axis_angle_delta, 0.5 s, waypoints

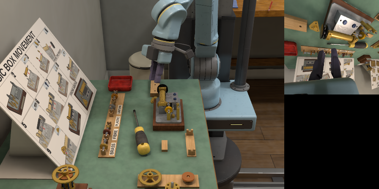R 475 -192 103, 26 -20 -95, 81 57 10, 17. Base. Camera 1441 -172 641, -85 -6 -52, -5 100 -4

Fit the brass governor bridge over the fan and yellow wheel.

position: -3.0 -1.1 -1.0; rotation: 0.46 -0.19 -0.87 52.7
base: 0.0 0.0 0.0
